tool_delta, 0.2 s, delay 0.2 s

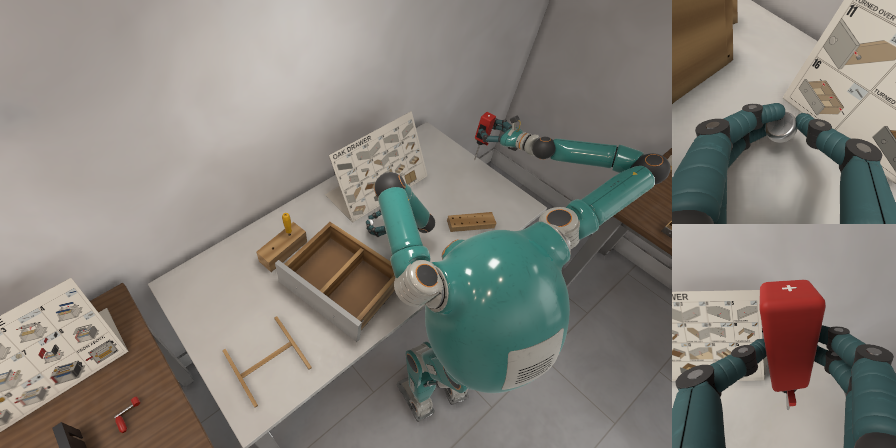R 536 1069 1231, -59 29 75, 78 -2 62, 34, tips 0 -21 142, 12 30 148, -12 30 148. L 115 1354 1021, -80 46 38, 31 -22 92, 17, tips 0 19 145, 12 -7 142, -12 -22 147. Base. Camera 1403, -1 80 60, 100 2 0

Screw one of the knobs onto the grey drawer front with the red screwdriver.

R501500499500500500485t500539475i500460483m500460484 L489501497487505554485t500487495i500500500m500520493 B500500500
